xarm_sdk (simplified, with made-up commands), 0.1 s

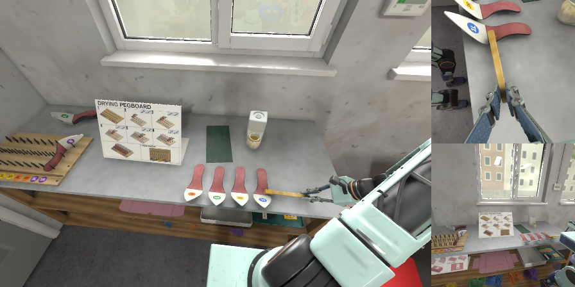R 366 -213 37, 22 52 -82, 97 -3 24, 13. Base. Head 6 49. Camera -2 143 757, 66 7 -75, 10 -99 0
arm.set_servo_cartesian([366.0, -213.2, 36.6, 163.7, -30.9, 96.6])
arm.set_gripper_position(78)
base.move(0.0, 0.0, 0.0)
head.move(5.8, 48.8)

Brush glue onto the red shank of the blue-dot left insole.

arm.set_servo_cartesian([365.7, -212.9, 36.4, 163.7, -30.7, 96.6])
arm.set_gripper_position(52)
base.move(0.0, 0.1, 0.0)
head.move(5.6, 48.7)
